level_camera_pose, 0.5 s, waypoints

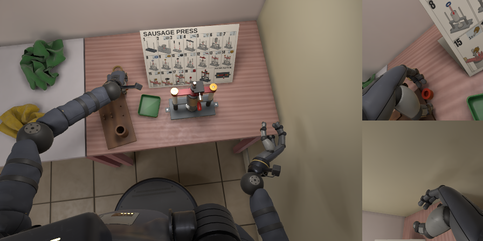R 313 869 221, -7 6 100, 93 35 4, 35, tips 15 22 125, 24 72 125, 6 72 125, -10 40 66, -21 39 60. L -264 1079 465, 0 100 0, 12 0 -99, 45, tips 15 -17 124, 24 -77 126, 7 -77 125, -10 -40 66, -21 -39 59. Base. Camera 1869, 0 96 27, 100 0 0
R578717305493506600593535504035t500500500i500500500m500500500r500500500l500500500 L434770366500600500512500401045t500500500i500500500m500500500r500500500l500500500 B500500500

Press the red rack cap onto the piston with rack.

R578717305493505600593536505037t500498500i500502500m500502500 L434772366500600500512500401043t500498500i500502500m500502500
